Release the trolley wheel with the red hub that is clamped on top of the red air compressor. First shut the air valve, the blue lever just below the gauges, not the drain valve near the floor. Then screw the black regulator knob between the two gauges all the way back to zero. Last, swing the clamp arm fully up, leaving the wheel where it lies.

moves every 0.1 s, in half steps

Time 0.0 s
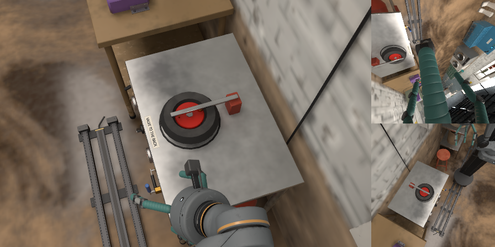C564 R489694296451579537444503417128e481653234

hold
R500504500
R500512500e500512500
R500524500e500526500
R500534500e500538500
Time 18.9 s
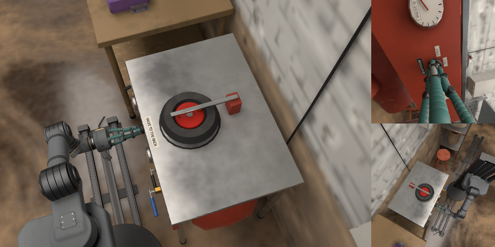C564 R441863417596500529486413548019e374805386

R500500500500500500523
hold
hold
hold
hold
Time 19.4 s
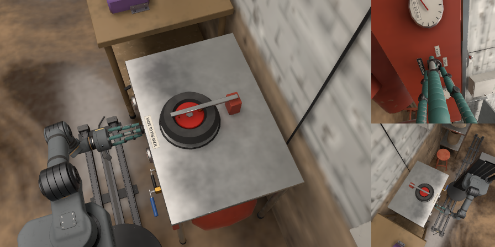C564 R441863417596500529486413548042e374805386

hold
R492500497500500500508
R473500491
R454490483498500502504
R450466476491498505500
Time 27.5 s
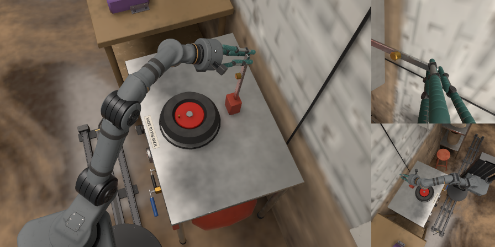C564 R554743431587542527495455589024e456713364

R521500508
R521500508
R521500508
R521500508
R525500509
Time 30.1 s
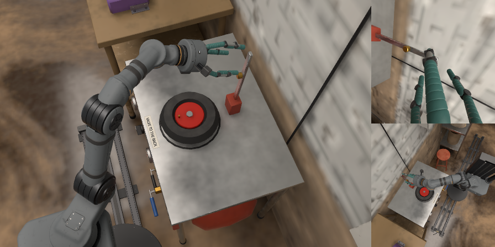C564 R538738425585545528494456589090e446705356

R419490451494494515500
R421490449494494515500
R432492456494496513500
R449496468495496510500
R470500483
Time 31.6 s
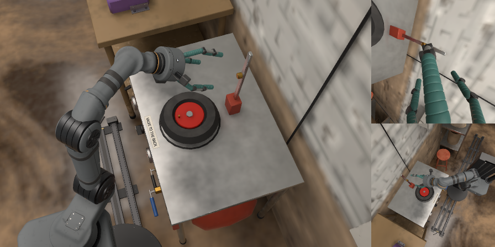C564 R520735413577556530495459591110e434698340

done
